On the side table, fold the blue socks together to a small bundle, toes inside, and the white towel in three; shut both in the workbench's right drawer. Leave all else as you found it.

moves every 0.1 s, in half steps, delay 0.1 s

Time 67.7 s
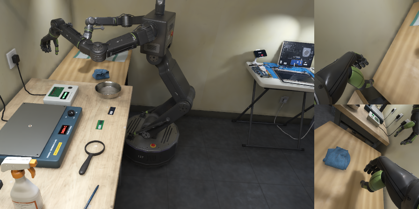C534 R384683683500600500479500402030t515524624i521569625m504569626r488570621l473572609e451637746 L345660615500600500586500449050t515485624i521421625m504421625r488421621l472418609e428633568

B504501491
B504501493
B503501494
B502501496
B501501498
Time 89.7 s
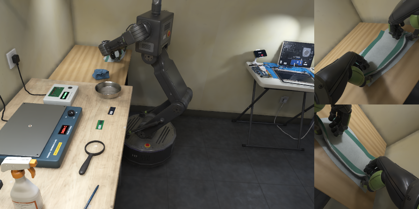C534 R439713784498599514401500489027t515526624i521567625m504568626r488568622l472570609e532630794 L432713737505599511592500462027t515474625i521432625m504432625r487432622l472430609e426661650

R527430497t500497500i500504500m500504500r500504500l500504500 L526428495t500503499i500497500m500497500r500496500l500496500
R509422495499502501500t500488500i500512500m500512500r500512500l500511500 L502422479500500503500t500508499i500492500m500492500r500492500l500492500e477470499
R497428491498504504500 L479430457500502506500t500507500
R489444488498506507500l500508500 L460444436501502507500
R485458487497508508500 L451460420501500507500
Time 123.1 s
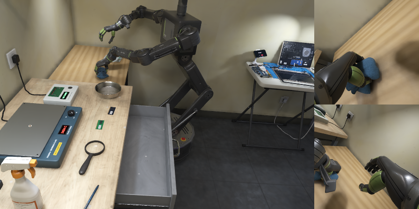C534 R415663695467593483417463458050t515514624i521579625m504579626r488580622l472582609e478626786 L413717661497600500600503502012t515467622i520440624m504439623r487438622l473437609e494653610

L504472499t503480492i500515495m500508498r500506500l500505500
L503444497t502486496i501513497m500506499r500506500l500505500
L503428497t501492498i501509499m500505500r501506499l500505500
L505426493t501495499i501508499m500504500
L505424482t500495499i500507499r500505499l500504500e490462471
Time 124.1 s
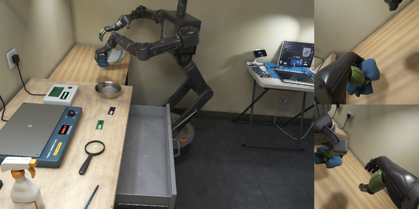C534 R416662695467593483417463458050t515514624i521579625m504579626r488580622l472582609e478626786 L414684651496600500600504502016t515474625i521443626m504444626r487448622l473447609e492635592

L510454469e505474473
L505480487t500495499e502494493
hold
hold
hold
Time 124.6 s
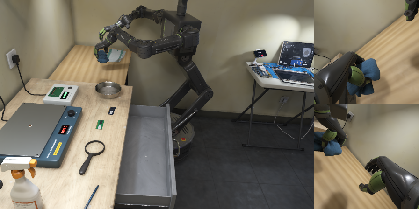C534 R416663696467593483417463458050t515514624i521579625m504579626r488580622l472582609e478626786 L415677646496600500600504502017t515475625i521443626m504444626r487449622l473449609e493632588

hold
L503498497
L504498496
L503498497
hold
hold
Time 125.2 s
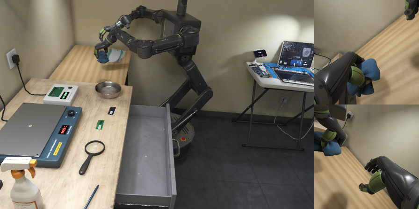C534 R416663695467593483417463458050t515514624i521579625m504579626r488580622l472582609e478626786 L415677645496600500600504502017t515475625i521443626m504444626r487449622l473449609e493632588

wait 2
L510486455500492500500
L516474411500484500500
L520468389500480500500
L521468393500480500500e533482442
L520468395500478500500e535480446
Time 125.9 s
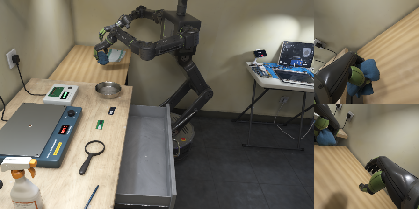C534 R416663695467593483417463458050t515514624i521579625m504579626r488580622l472582609e478626786 L418672628496600499599504513017t515475625i521443626m504444626r487449622l473449609e500630575

L519468397500478500500e537482449
L518470396500478500500e539480451
L518470396500480500500e540486455
L521470396499480499500e537486460
L521470396499480499500e541486462
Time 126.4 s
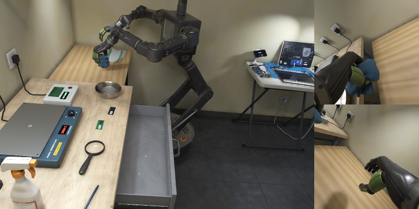C534 R416663695467593483417463458050t515514624i521579625m504579626r488580622l472582609e478626786 L423664600496600499595504532017t514475625i521443626m504444626r487449622l473449609e511625562

L525472398500480500500e542486463
L529470396500478500500
L539478398500478500500
L546476403500480500500
L553480407500480500500
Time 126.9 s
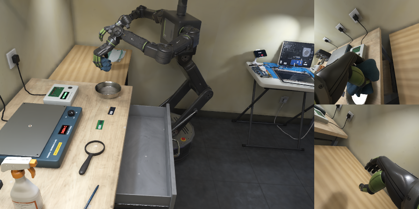C534 R416663695467593483417463458050t515514624i521579625m504579626r488580622l472582609e478625786 L431657572497600498586504550017t514475625i521443626m504444626r487449622l473449609e525622552

L559480410500480500500
L566484415499482499500e565488470
L571486418499482499500e572490472
L578490422500484500500e575490475
L582494430500484500500
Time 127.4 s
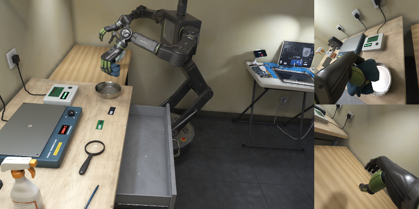C534 R416662695467593483417463458050t515514624i521579625m504579626r488580622l472582609e478625786 L448653549497600498576504564017t514475625i521443626m504444626r487449622l473449609e543620544

L587494433500484500500
L589494437500486500500
L591498440500486500500
L590498441500486500500
L591498440500486497500
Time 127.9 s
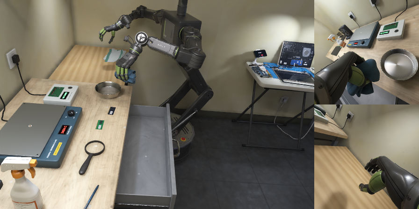C534 R416662695467593483417463458050t515514624i521579625m504579626r488580622l472582609e478626786 L472653531497600497567504574017t514475625i521443626m504444626r487449622l473449609e567619541

L591496440500486497500
L591500443500486500500
L588506445500486500500
L584526447500486500500
L573550452500488500500
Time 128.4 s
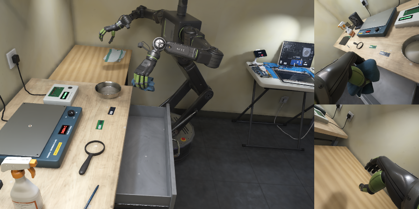C534 R416662695467593483417463458050t515514624i521579625m504579626r488580622l472582609e478626786 L496654515498600497557504582017t514475625i521443626m504444625r487450622l473449609e589617545

L551576467500492500500
L528594483
L510604496500498500500
L503606500
L500608503
